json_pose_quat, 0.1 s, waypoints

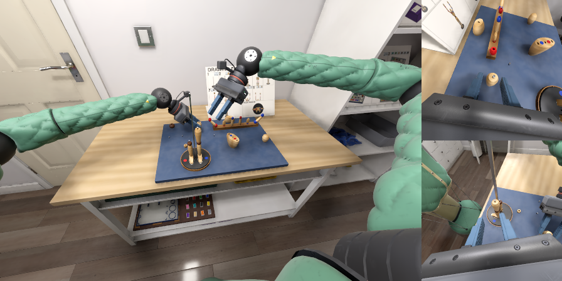R 576 -175 219, -26 66 -71, 93 38 1, 34. L 756 -144 68, -10 -71 -70, -99 14 0, 38. Camera 144 -27 484, 73 -22 -65, -29 -96 0
{"right": {"position": [0.576, -0.175, 0.219], "rotation": [0.313, -0.513, -0.769, -0.218], "gripper": 0.034}, "left": {"position": [0.756, -0.144, 0.068], "rotation": [0.290, 0.605, -0.697, 0.254], "gripper": 0.038}}

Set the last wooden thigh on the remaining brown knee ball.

{"right": {"position": [0.576, -0.176, 0.219], "rotation": [0.318, -0.514, -0.767, -0.213]}, "left": {"position": [0.755, -0.145, 0.062], "rotation": [0.289, 0.608, -0.695, 0.251]}}
